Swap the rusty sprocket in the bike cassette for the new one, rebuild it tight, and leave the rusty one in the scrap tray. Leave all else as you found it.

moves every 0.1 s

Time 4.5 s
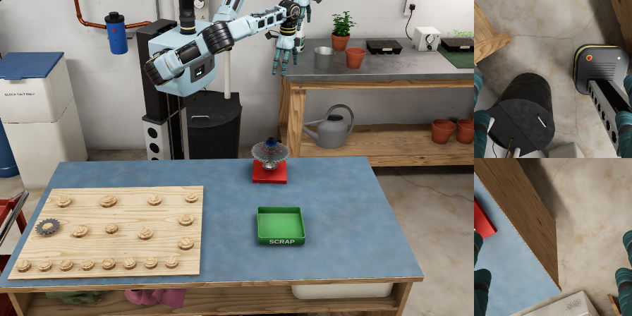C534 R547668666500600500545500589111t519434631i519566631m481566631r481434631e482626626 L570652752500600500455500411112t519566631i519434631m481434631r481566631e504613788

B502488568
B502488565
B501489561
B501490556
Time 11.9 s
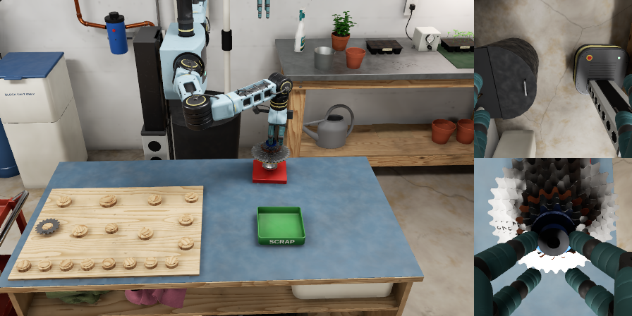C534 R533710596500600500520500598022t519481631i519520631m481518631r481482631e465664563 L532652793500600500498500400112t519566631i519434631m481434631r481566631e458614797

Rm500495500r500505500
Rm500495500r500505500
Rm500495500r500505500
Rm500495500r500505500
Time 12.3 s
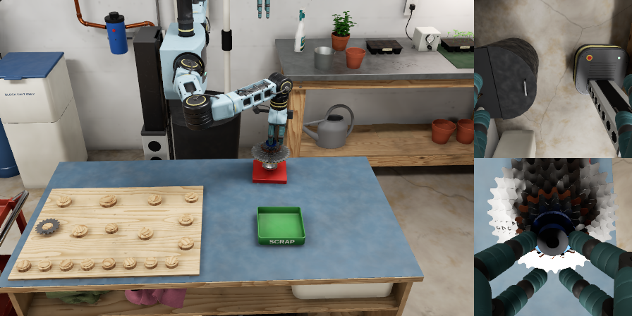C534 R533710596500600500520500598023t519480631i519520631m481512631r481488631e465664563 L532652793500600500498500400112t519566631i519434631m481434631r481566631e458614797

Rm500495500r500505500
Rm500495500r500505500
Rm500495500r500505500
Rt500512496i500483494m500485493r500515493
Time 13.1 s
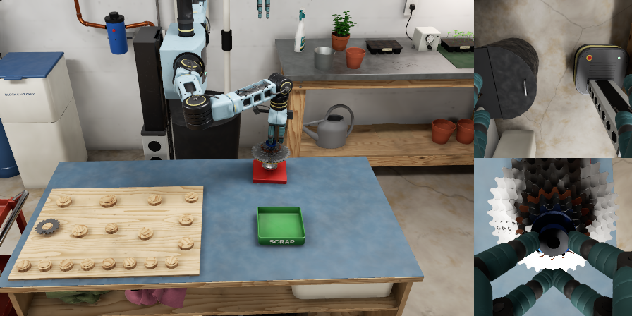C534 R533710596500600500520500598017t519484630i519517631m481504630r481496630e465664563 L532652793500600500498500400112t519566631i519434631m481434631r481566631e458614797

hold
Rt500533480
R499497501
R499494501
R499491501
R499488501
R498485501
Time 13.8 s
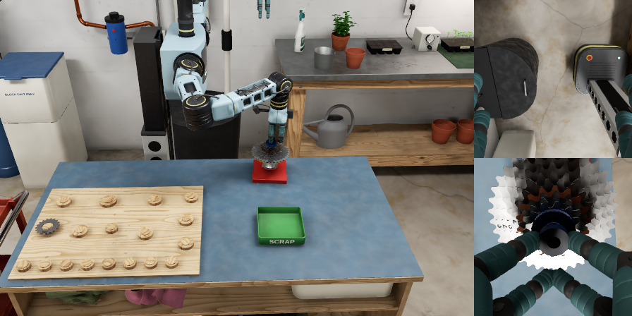C534 R534709595500600500520500598017t519484630i519517631m481504630r481496630e465663563 L533652793500600500498500400112t519566631i519434631m481434631r481566631e458614797

R498488501
R499490500
R500491499
R499493499
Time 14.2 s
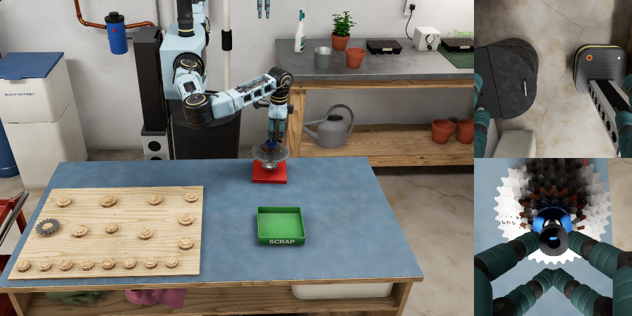C534 R534705596500600500520500598017t519484630i519517631m481504630r481496630e465663563 L532652793500600500498500400112t519566631i519434631m481434631r481566631e458614797

R499496500
hold
hold
hold
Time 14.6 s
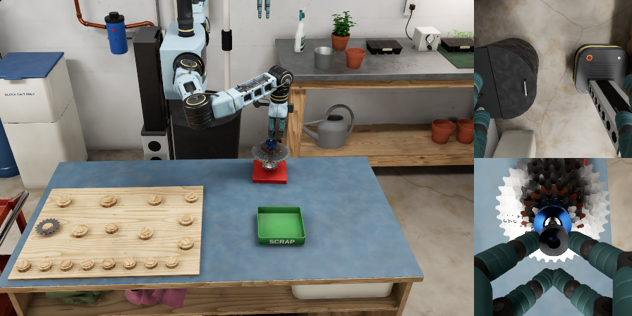C534 R533704596500600500520500598017t519484630i519517631m481504630r481496630e466663563 L532652793500600500498500400112t519566631i519434631m481434631r481566631e458614797

R506501501
R516503503500499500500
R531509507500497500500
R544514510500495500500i501452459
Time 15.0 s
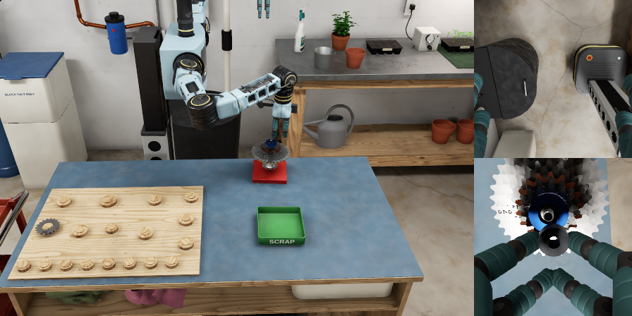C534 R538705596500600500519500598017t519484630i519517631m481504630r481496630e471664565 L532652793500600500498500400112t519566631i519434631m481434631r481566631e458614797

R551521512500494499500
R553527512500494499500
R551534512500494499500e541511525
R548539511500493499500
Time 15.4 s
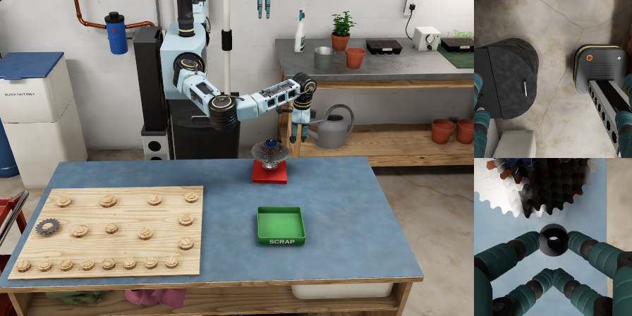C534 R556714600499600500512500599017t519484630i519517631m481504630r481496630e486669572 L533652793500600500498500400112t519566631i519434631m481434631r481566631e458614797

R545542511499493498500
R545543510499493498500
R544544510499494498500
R544544510500494499500
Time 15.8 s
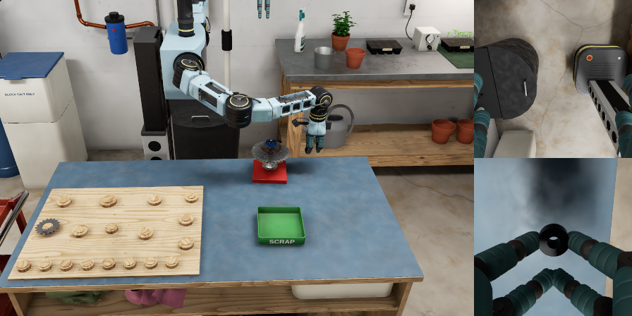C534 R572728603499600500504500600017t519484630i519517631m481504630r481496630e499673583 L532652793500600500498500400112t519566631i519434631m481434631r481566631e457614797

R539544509500494499500
R533542507499495498500
R520535504499497498500
R509526502
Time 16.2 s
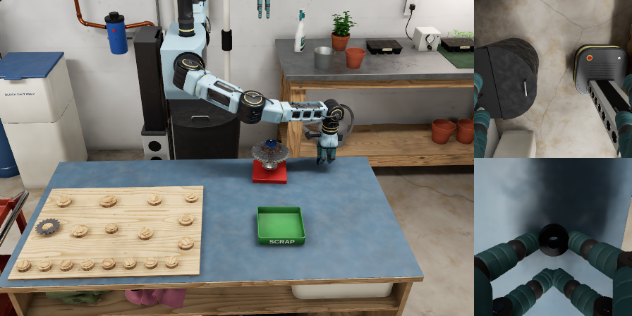C534 R584743606499600500498500600017t519484630i519517631m481504630r481496630e509678598 L533652793500600500498500400112t519566631i519434631m481434631r481566631e457614797

R502514500
R500506499t499532481i501451459
Ri501451459
Ri501452459
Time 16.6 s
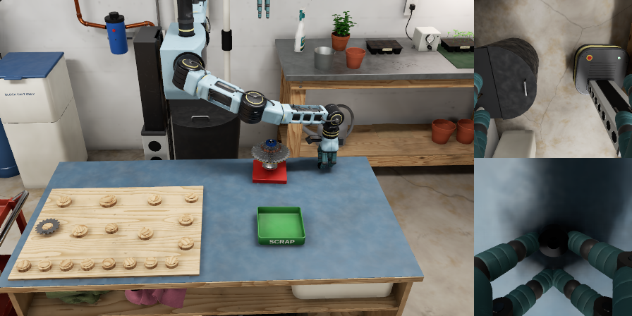C534 R585747606500600500498500600017t518484630i519517631m481504630r481496630e510679600 L532652793500600500498500400112t519566631i519434631m481434631r481566631e457614797

Ri501452459
Ri501452458
Rt500518492i501470484m500474482r500526482
Rt501500500i500500501m500499500r500499500
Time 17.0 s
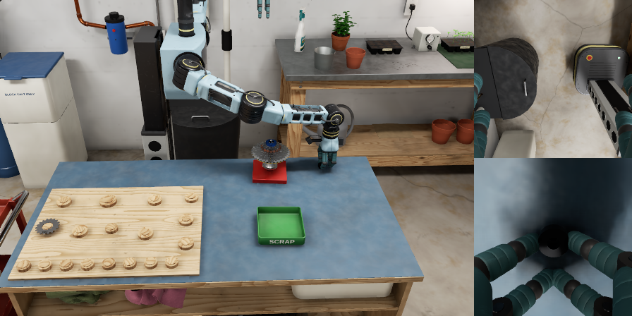C534 R586747606500600500498500600018t518484630i519518631m481505630r481495630e510679600 L532652793500600500498500400112t519566631i519434631m481434631r481566631e457614797

Rt500498500i500502500m500502500r500498500
Rt500496500i500504500m500504500r500497500
R498500500t500490500i500509499m500516500r500485500
Rt500482500i500516499m500523500r500478500
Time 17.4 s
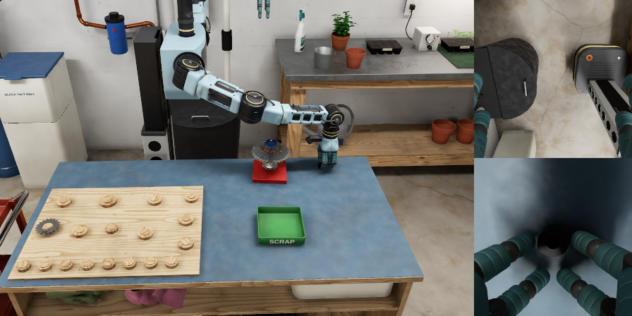C534 R585747606500600500498500600033t518475630i519525631m481515631r481486631e510679600 L532652793500600500498500400112t519566631i519434631m481434631r481566631e457614797

Rt501489501i500510500r500480501
Rt501497501i500504500m500512500r500488500
hold
Ri500499500
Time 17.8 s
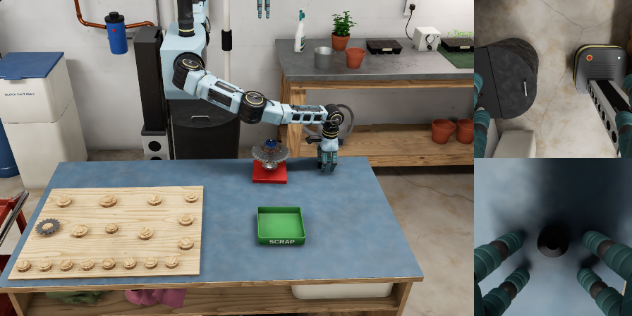C534 R585747606500600500498500600047t519469631i519532631m481530631r481470631e510679600 L532652793500600500498500400112t519566631i519434631m481434631r481566631e457614797

R499495500
R498486500r500499500
R494477499500509500500
R487472497500524500500
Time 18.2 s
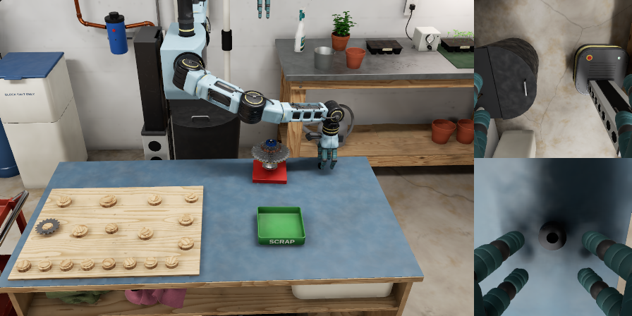C534 R585742606500600500504500600046t519469631i519532631m481530631r481469631e509678598 L532652793500600500498500400112t519566631i519434631m481434631r481566631e457614797

R480471496500541500500e485489472
R474472495500553500500e481491469
R471474494501560500500e480493470
R470475494501564500500e478495472
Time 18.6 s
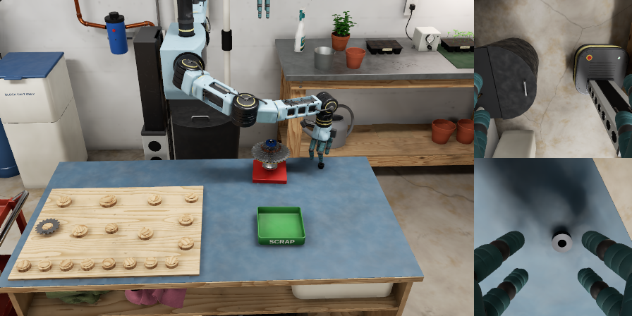C534 R577733604501600499560500580046t519469631i519532631m481530631r481469631e503675587 L532652793500600500498500400112t519566631i519434631m481434631r481566631e457614797

R470475494501565500500
R469475495501565500500
R469475495501565501500
R469475495501565501500
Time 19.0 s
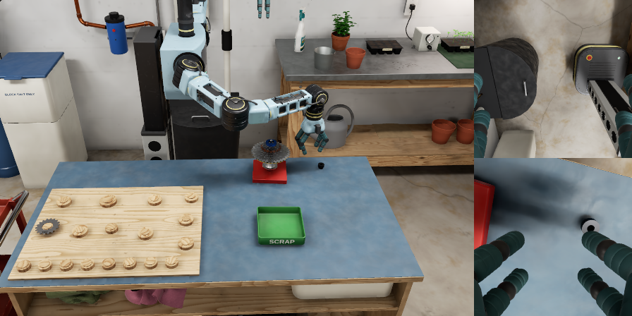C534 R566724603501600500599499515046t519469631i519532631m481530631r481469631e494674579 L532652793500600500498500400112t519566631i519434631m481434631r481566631e458614797

R470475494500565501500
R470476494500565501500e480491484
R469476494500565500500
R468477494501565500500
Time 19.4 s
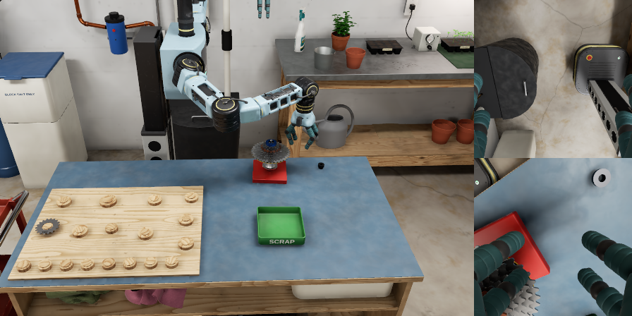C534 R556716601501600499582499443046t519469631i519532631m481530631r481469631e487671573 L532652793500600500498500400112t519566631i519434631m481434631r481566631e457613797

R467479494501565500500
R466481494501565501500
R465484494501565501500
R464487494500565501500
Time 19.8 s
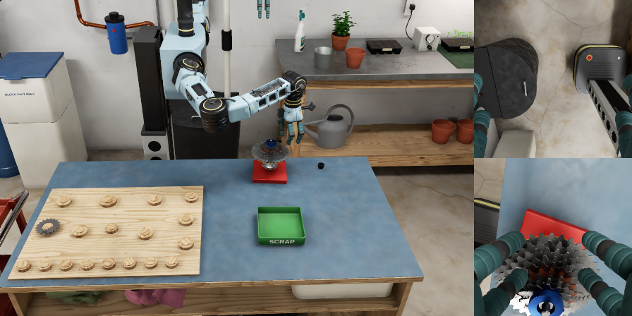C534 R545710599501600500519500402046t519469631i519532631m481530631r481469631e478669568 L532652793500600500498500400112t519566631i519434631m481434631r481566631e458613797

R463490493500565501500
R462492493500565500500
R464495493501559500500
R470497495501550500500
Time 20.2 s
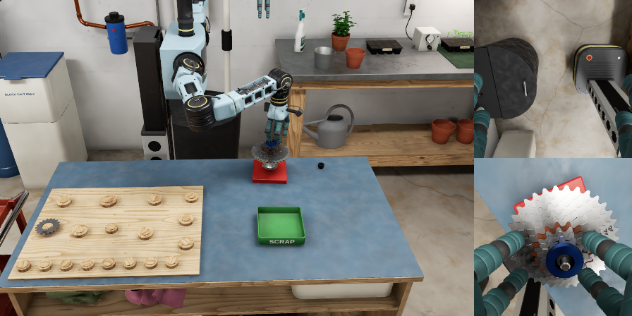C534 R533707597501600499449500414046t519469631i519532631m481530631r481469631e466665563 L532652793500600500498500400112t519566631i519434631m481434631r481566631e458613797

R478499497501536501500
R488500498500520501500
hold
hold
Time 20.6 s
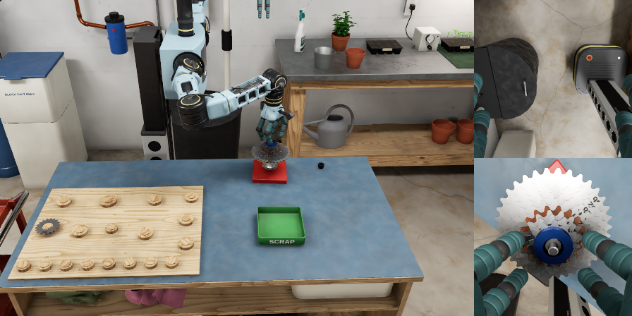C534 R529707597500600500430500429046t519469631i519532631m481530631r481469631e461663562 L532652793500600500498500400112t519566631i519434631m481434631r481566631e458613797

hold
hold
R498506500t500505500i500495500m500495500r500505500
R498513500
R499515500t500505500i500495500r500505500
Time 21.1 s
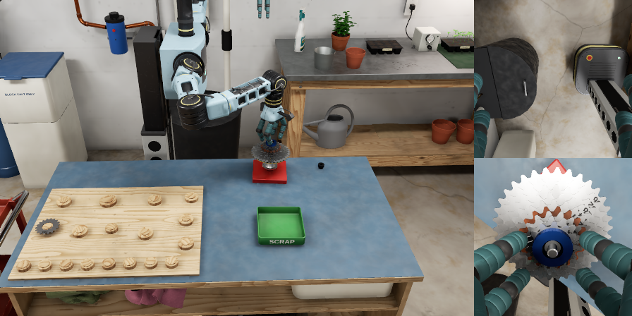C534 R529709597500600500430500429040t519473631i519529631m481527631r481472631e461663562 L532652793500600500498500400112t519566631i519434631m481434631r481566631e458613797

R499512500t500505500i500495500m500495500r500505500
R499507500t500505500i500495500m500495500r500505500
Rt500505500i500495500m500495500r500505500
Rt500505500i500495500m500495500r500505500
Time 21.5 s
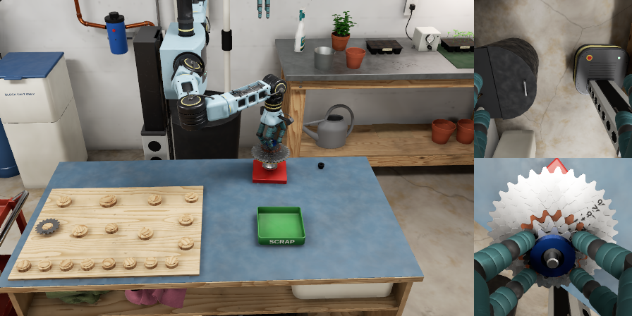C534 R529712597500600500430500429028t519478631i519523631m481522631r481478631e460663562 L532652793500600500498500400112t519566631i519434631m481434631r481566631e458613797

Rt500505500i500495500m500495500r500505500
Rt500505500i500495500m500495500r500505500
Rt499500500i500495500m500495500r500501500
Rt500504498i500495498m500495498r500505498
Rt500511496i500486495m500486495r500514495
Rt500517493i500478490m500478490r500523490
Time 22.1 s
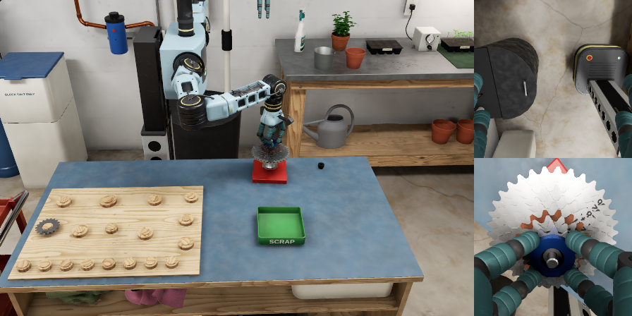C534 R529712597500600500430500429019t519482631i519517631m481517631r481482631e460663562 L532652793500600500498500400112t519566631i519434631m481434631r481566631e458613797

Rt500517493i500478490m500477490r500523490
Rm500478489
Rt499511496i500482492m500482492r500518492
R499501500501496501500t499512495i500481491m500481491r500519491
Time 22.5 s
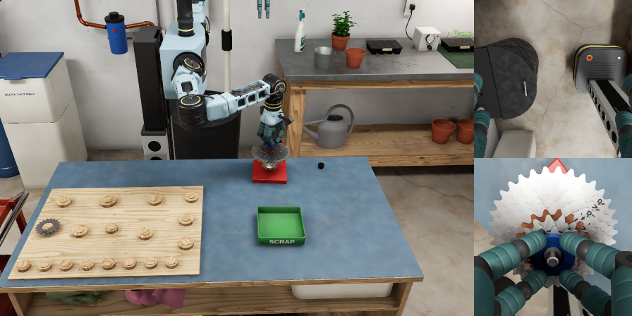C534 R529712597500600500430500429010t519487629i519513629m481513629r481487629e460663562 L532652793500600500498500400112t519566631i519434631m481434631r481566631e458613797

R499501500501487500500
R499501500500474500500
R499502500500461500500
R500502500500453500500
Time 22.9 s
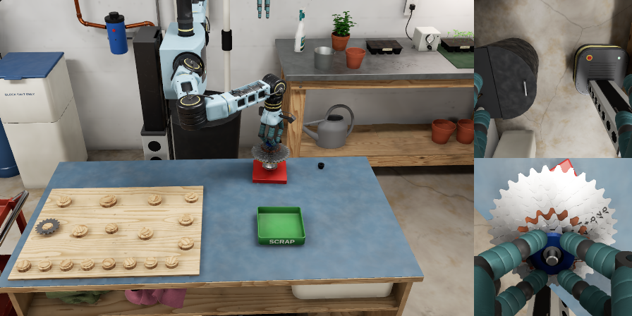C534 R529712597500600500449500414009t521488629i519513629m481511629r481488629e460663562 L532652793500600500498500400112t519566631i519434631m481434631r481566631e458613797

R500502500500449500500
R500502500500456500500
R500502500500472500500
hold
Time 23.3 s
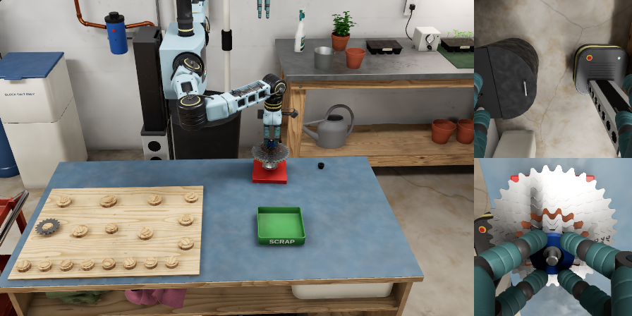C534 R529712596500600500496500400009t521488629i519513629m481512629r481488629e461664562 L532652793500600500498500400112t519566631i519434631m481434631r481566631e458613797

hold
hold
hold
R500502501500486500500t498510496i500482492m500484492r500517492
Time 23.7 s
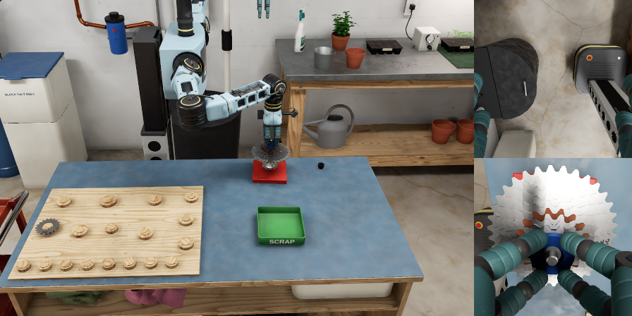C534 R529712596500600500500500400009t521488629i519513629m481512629r481488629e461664562 L532652793500600500498500400112t519566631i519434631m481434631r481566631e458613797

R500502501500471500500t498509497i500485494m500486494r500514494
R500502501500452500500t498507498i500487495m500488495r500512495
R500502501500439500500t498506498i500488495m500490496r500511496
R499502501500431500500i500489496r500510496
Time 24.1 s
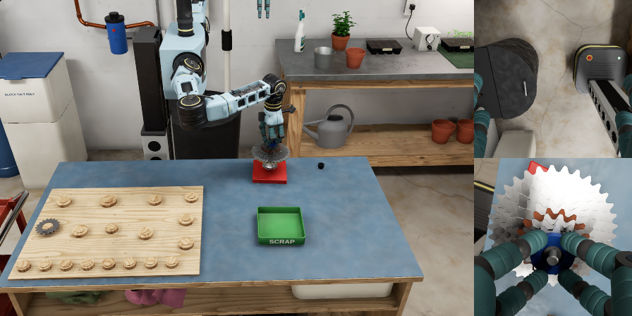C534 R529712596500600500544500410009t521488629i519514630m481512629r481488629e461664562 L532652793500600500498500400112t519566631i519434631m481434631r481566631e458613797

R499502501500427500500t498505498m500491496r500509496
R499502501500426500500i500490496
R499502501500425500500m500492497r500508497
R499502501500425501500t498504499
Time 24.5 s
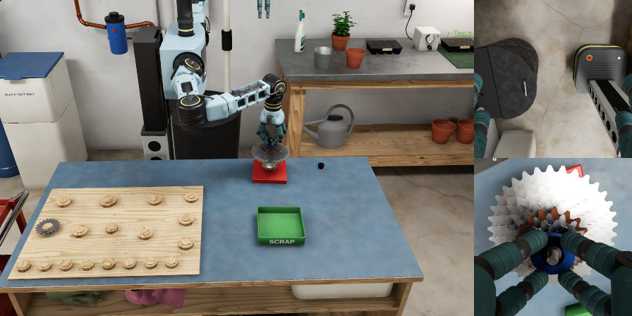C534 R529712596501600500597499475009t521488629i519514630m481512629r481488629e460664562 L532652793500600500498500400112t519566631i519434631m481434631r481566631e458613797

R499502501500425501500
R499502501500426501500i500491497
R498502501500426500500
R498502501500425500500
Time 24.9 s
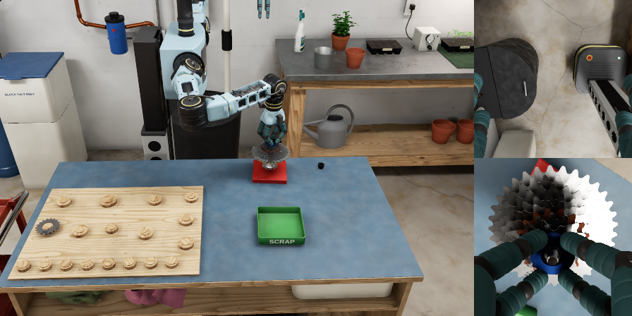C534 R529712596500600500582500558009t521488629i519514630m481512629r481488629e461664562 L532652793500600500498500400112t519566631i519434631m481434631r481566631e458613797

R498502501500425500500
R498502500500425500500
R498502500500426500500
R498502500500426500500
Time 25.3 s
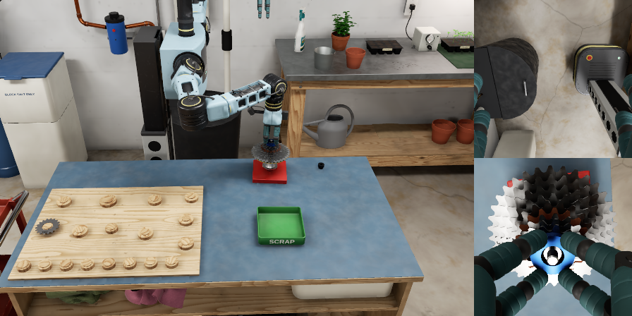C534 R529712597500600500508500600009t521488629i519514630m481512629r481488629e461664562 L532652793500600500498500400112t519566631i519434631m481434631r481566631e458613797

R498502500500426500500
R498502500500425500500
R498502499500425500500e500497500 Le501500499
R498502499500425500500
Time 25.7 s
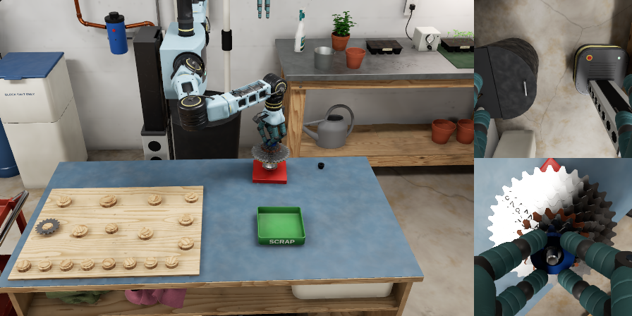C534 R529712597500600500429500570009t521488629i519514630m481512629r481488629e461664562 L532652793500600500498500400112t519566631i519434631m481434631r481566631e458613797

R498502499500426500500
R499502499500426500500
R499502499500430500500
R499502499500450500500
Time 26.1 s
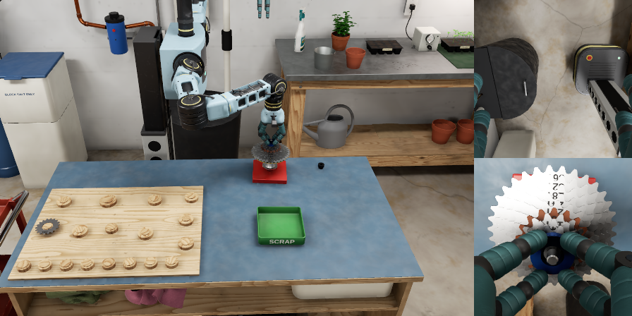C534 R529711597500600500400500492009t521488629i519514630m481512629r481488629e461663562 L532652793500600500498500400112t519566631i519434631m481434631r481566631e458613797

R499502499500473500500
hold
hold
hold
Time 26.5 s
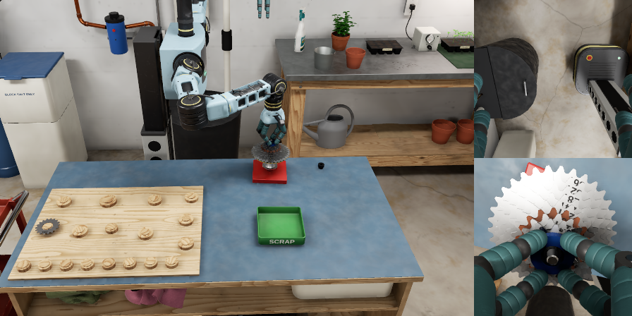C534 R529711597500600500405500469009t521488629i519514630m481512629r481488629e461663562 L532652793500600500498500400112t519566631i519434631m481434631r481566631e458613797

hold
R499502499500505500500t499503499i500493498m500495498r500506498
R499502499500514500500t499497501i500500499m500501500r500499500
R499502499500534500500t499490501i500508501m500509501r500491501
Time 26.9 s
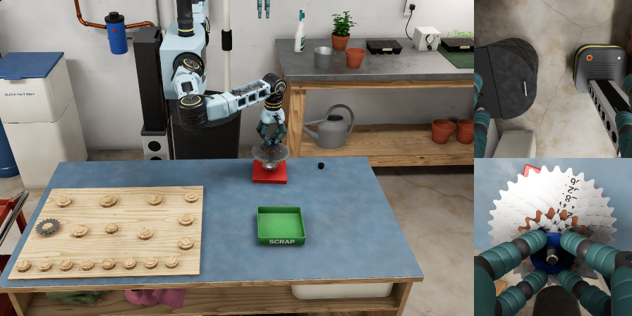C534 R529711597500600500402500478011t520487630i519514629m481512629r481487629e461663562 L532652793500600500498500400112t519566631i519434631m481434631r481566631e458613797

R499502499501555500500t499488502i500510502m500512502r500488502
R500502499501569500500t499489501i500511502m500512502r500488502
R500501499500574500500t499495501r500490502
R499500500500575500500t499499500i500503500m500503500r500497500
